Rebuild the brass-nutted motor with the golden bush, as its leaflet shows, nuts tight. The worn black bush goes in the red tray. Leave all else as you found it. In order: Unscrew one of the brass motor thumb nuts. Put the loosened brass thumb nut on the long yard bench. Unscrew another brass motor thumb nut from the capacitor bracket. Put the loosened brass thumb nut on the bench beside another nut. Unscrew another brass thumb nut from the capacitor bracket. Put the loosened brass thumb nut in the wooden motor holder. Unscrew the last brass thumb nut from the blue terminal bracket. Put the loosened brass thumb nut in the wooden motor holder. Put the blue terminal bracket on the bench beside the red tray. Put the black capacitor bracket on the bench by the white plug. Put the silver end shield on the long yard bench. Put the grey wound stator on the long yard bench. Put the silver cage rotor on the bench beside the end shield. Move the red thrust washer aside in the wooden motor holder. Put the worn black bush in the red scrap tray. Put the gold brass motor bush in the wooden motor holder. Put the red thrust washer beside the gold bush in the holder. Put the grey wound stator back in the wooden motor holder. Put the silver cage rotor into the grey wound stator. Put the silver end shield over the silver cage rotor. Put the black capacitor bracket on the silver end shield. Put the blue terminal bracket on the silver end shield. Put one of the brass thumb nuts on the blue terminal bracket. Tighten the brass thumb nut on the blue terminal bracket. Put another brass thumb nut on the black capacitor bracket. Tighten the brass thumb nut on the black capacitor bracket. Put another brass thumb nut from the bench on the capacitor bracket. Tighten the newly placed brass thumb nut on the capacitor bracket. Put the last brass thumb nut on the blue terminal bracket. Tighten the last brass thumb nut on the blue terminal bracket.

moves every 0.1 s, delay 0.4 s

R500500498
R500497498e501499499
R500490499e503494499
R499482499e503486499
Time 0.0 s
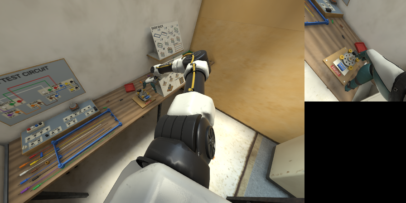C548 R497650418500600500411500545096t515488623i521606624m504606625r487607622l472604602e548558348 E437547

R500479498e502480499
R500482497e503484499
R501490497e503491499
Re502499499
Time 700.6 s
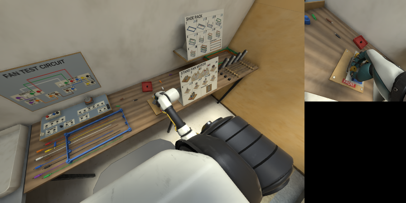C555 R515669361500600500460500591015t516532625i524561626m506563626r490540566l479539560e557635268 E471555

R500499500500498500500i499505500m500503499
R500498500500483500500t499497500i500504500
R500498500500463500500t499498501i500501501m500502501
R500499500500449500500
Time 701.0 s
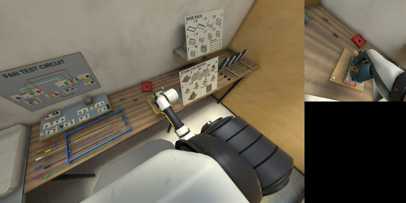C555 R515669361500600500460501592016t516531624i524562625m506563626r490540566l479539560e556636268 E471555

R500500501500445500500
R499500500499444501500
R499501500499443501500
R499503500499445501500
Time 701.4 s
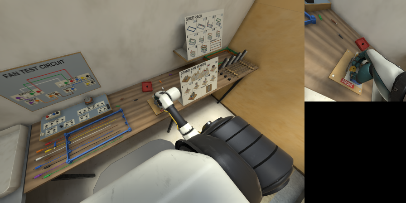C555 R515668362501600500440501580023t515528624i523567625m506566625r490540566l479539560e563633272 E471555

R499503500500461502500
R498501500500480502500
hold
R499500499
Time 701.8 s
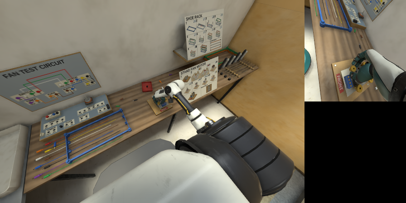C555 R515668362502600500400502508024t516528624i523566626m506566625r490540566l479539560e568625292 E471555

hold
hold
R499501500500501500500t500504500i500496500m500497500
R499501499500505500500t500506500i500494500m500495500
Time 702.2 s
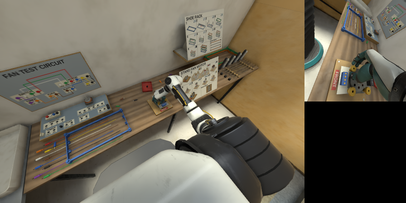C555 R515669362500600501402500481024t515528624i523566626m506566625r490540566l479539560e565624295 E471555

R500501499500524499500m500495500
R500501499500544499500t500506498i500497499m500498499l500500499
R499501498500555500500t502516494i499492497m500494497r500500497l500500498
R499501499500556500500t504525490i498487495m500490495l501500497
R498500499501556500500t504526489i497486494m499488494r500500497
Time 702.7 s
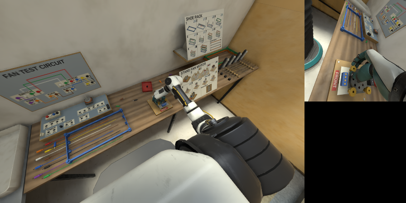C555 R515669362500600501401500487017t515531625i524562626m506563625r490540566l479539560e566624294 E471555

R498500499501556500500t505530486i497484493m499486493r500500497l501501497
R498500499501551500500
R498499500501531499500t506531486i497483494m500485494r500500497l500500498
Rt505529487r500500497l500500498
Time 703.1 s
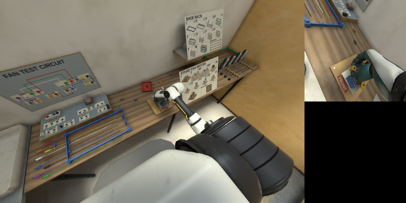C555 R515669362501600499417501556012t514534623i524561625m506561624r490540564l479539558e571628281 E471555

R499499501500502499500t506528488i497484495m500486494l500500498
R499500500t505525490i498487495m500489495r500501497l500501498
Rt503517494i498491497m500493497
R498499500t501508498i499496499m500497499r500500499
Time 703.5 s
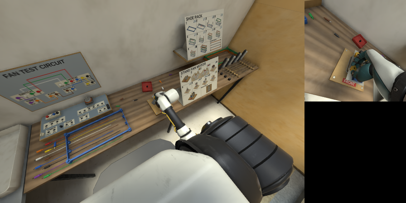C555 R515669361500600500459500591011t514535623i524561625m505561625r490540560l479539555e558635268 E471555

R498498500500498500500t499500500i499500500m500501500r500499501l500499501
R499498500500483500500t500498500i500502500m500502500
R499498500500463500500t500497500i500504500m500504500r500500501
R500498500500450500500i500504500
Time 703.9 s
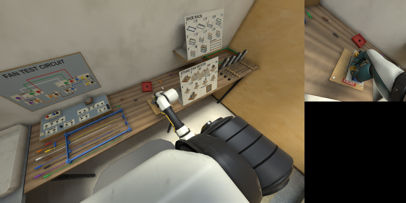C555 R515669361500600499460501592013t515533624i524561625m506561625r490541557l478540552e556635268 E471555

R500499500500445500500m500502500
R500501500500444501500t500499499
R500503500499443501500r500500501l501500501
R500504500499445501500t500498500r500500502l501500502
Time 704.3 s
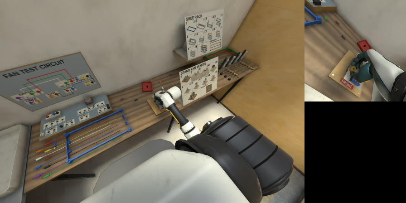C555 R515668362501600500433501574019t515530624i524564625m506564625r490540559l478539553e563633272 E471555

R499502500499461501500m500501500l501499503
R499501499499481501500m501501500r500500502l500500502
Rr500500502l500500502
Rr500500502l500500502
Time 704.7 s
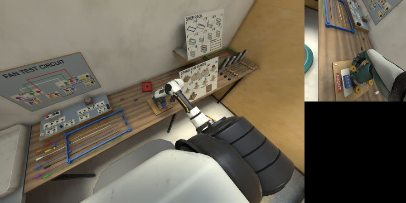C555 R515668362501600501400501507022t515529623i524566626m506565625r490540559l479539554e570625288 E471555

Rr500500502
Rr500500502l500500502
Rr500500502
R500501499r500500502
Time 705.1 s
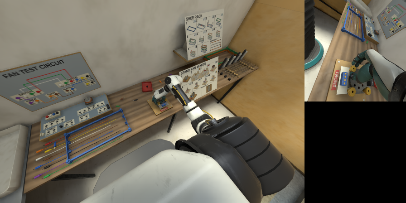C555 R515669362500600500402500481024t515527624i524566626m506566625r490540562l479539557e565624295 E471555

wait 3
R499501499500501500500t501504500i500495500m500495500
R499501499500505500500
R500501499500524499500i500495500m500495500
R500501500501544499500t500501501m500499500
R500501498501555500500t501514496i499492497m499493497r500500499
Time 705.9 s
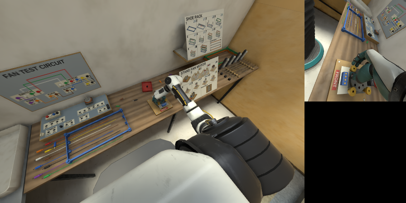C555 R515669362500600500402500482024t515527624i524566626m507566625r490540566l478539559e565624295 E471555

R499501499501556500500t503530487i497484493m499484492r500500497l501501498
R499501499501556500500t506535482i496480491m499480489
R498500500501557500500t505529487i497484494m499483492r500500497l501501497
R499500499501551500500t505526488i497485494m498485493r500500497
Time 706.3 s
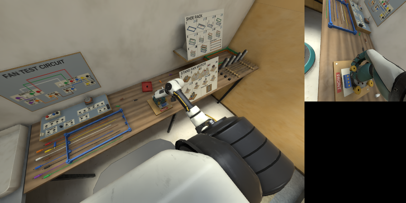C555 R515669362501600500402501521016t514531624i524562626m507563626r490540566l478539559e570625289 E471555

R499499499501531499500t506524490i497487495m497487494r500500497l500500498
Rt505519492i497490496m499489495r500500497l500500498
R500500501500502499500t505514495i498492497m500491496r500500497l500500498
R500500500t504512496i499493498m501492497l500501498
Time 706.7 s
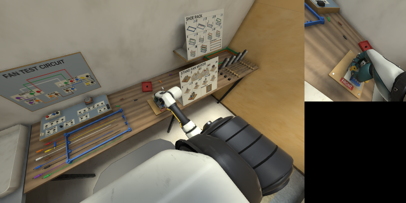C555 R515669361500600499444501583011t513534623i524559625m507562625r490540562l479540556e565632273 E471555

Rt503511496m500493497l500500498
R499499500t501505499i499497499m500497499l501500500
R499498500500498500500t499500500i499500500m499500500r500500501l500499501
R499497500500484500500t499498500i499503500m500502500
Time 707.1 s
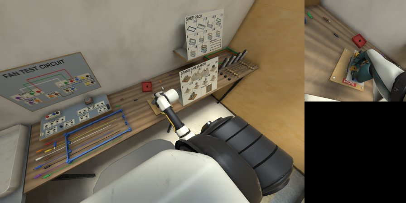C555 R515669361500600499460500592012t514534623i524560625m506561625r490540559l479540554e557635268 E471555

R500497500500465500500t500497500i500504500m500504500l500500501
R500498500500451500500
R500500500500446500500
R500501500500444501500t500498500i500501500r500500502l500500502
R500502500499444501500t501498501i500501500l500499504
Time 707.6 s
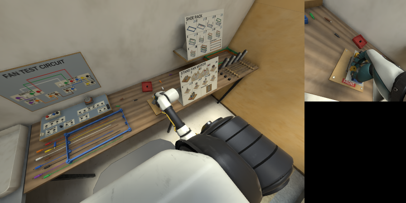C555 R515668362501600500447501585017t514531624i524562625m505563625r491540559l478540554e563633272 E471555

R499503500499444501500
R498503499499459501500i500501500r500500502l500500502
R498501499499479501500l500500502
Rm501500500r500500502
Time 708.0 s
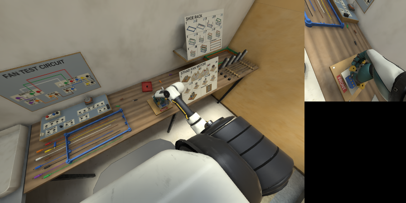C555 R515668362502600500407501537021t514529624i524565625m506566625r491540560l479540554e571627283 E471555

Rr500500502
Rr500500502
Rt500506500i500495500m500495500r499500503
R499501500500501500500
